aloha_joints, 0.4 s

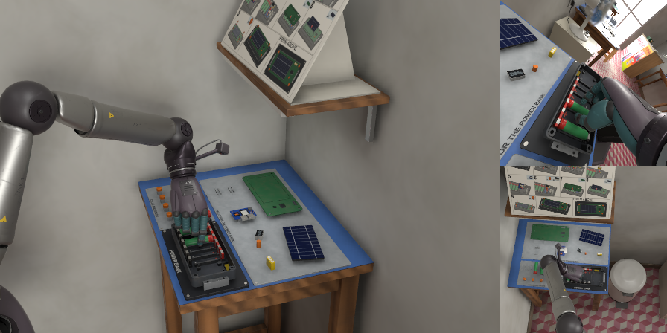R joints -23 35 -15 81 -26 85 124, 536 -9 34, -2 -4 -100, -32 -95 4, 12, tips 15 28 124, 15 65 126, 7 45 63, -10 42 56, -21 41 51. Torso joints 485. Base. Camera -9 -928 771, 53 71 -47, 80 -60 0
[-0.393, 0.610, -0.263, 1.418, -0.448, 1.487, 2.165, 0.12, 0.015, 0.028, 0.124, 0.015, 0.065, 0.126, 0.007, 0.045, 0.063, -0.010, 0.042, 0.056, -0.021, 0.041, 0.051, 0.485, 0.000, 0.000, 0.000]

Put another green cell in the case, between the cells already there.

[-0.394, 0.604, -0.264, 1.414, -0.449, 1.496, 2.161, 0.12, 0.015, 0.027, 0.124, 0.015, 0.065, 0.125, 0.007, 0.042, 0.072, -0.010, 0.041, 0.062, -0.022, 0.039, 0.056, 0.485, 0.000, 0.000, 0.000]
